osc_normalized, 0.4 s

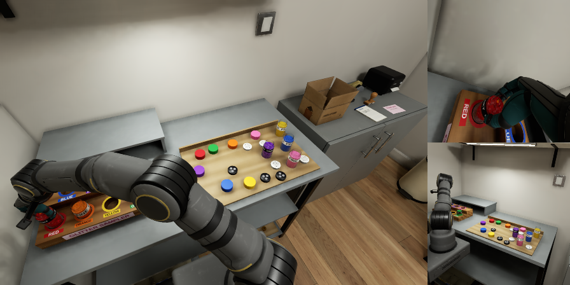R 427 483 947, 0 0 -100, 54 84 0, 36, tips 13 14 105, 17 63 106, 3 62 106. Base. Camera 15 129 1485, 65 -27 -71, -38 -93 0

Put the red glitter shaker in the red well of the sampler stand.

[0.003, 0.004, -0.087, 0.000, 0.000, 0.000, 0.48, 0.000, 0.000, 0.000, 0.000, 0.000, 0.000, 0.000, 0.000, 0.000, 0.000, 0.000, 0.000]
